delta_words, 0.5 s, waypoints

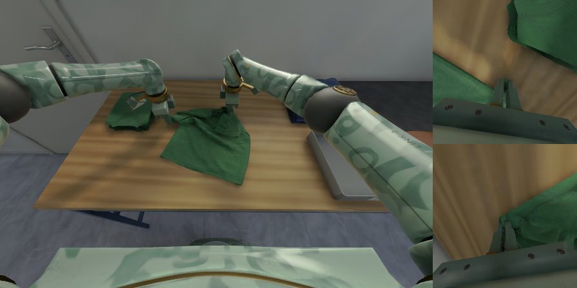R 58 438 502, -1 98 21, -1 21 -98, 4. L -196 442 427, 1 100 7, -17 -6 98, 7. Base. Head 0 55. Camera 471, 0 82 57, 100 0 0

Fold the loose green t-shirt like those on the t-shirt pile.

R away 9 tipaway 1 open 36 L left 1 up 1 tipaway 0 open 43 B500500500
